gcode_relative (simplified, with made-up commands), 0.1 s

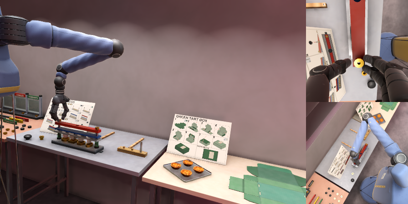R 492 -198 982, 0 0 -100, -97 25 0, 30, tips 0 -27 176, 15 26 178, -15 25 178. Base. Camera -900 -1172 1419, 96 20 -17, 22 -97 7

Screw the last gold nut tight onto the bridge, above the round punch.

G91 G1 X0.5 Y1.1 Z0.0 A0.0 B0.0 C10.3 S30.2
